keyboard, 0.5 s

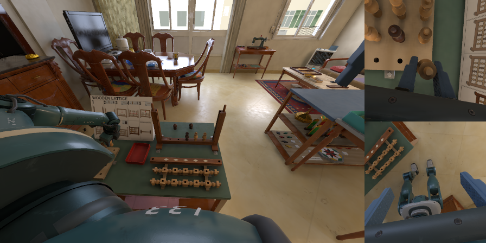R 306 69 156, 0 100 0, 86 0 -51, 110. L -429 562 469, -42 90 8, 21 1 98, 25. Base. Head 31 41. Camera 659, 0 65 76, 100 0 0

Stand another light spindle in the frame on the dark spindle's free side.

L> d90 r39 s5 e18 x10
